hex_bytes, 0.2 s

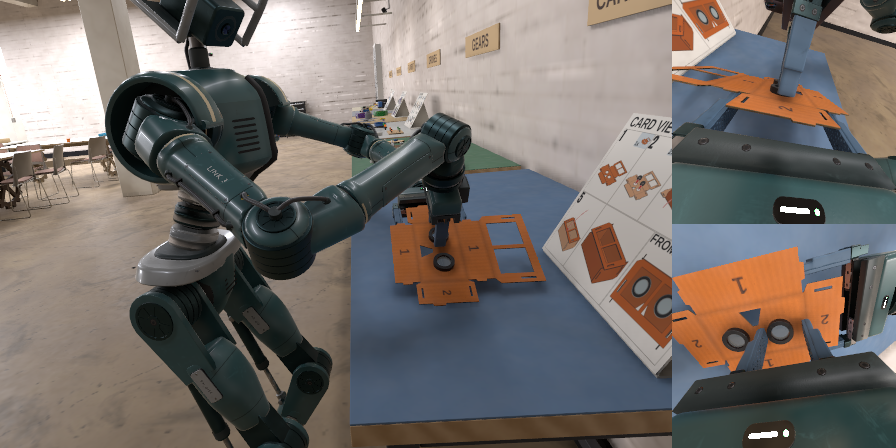R 165 264 788, 3 86 51, 3 -51 86, 51. L 164 278 829, -4 34 -94, -100 0 4, 110. Base. Camera 357, -3 29 96, 100 9 0

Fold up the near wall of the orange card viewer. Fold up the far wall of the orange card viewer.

8047FD8278008008008A77EA80080A800800800000800800800
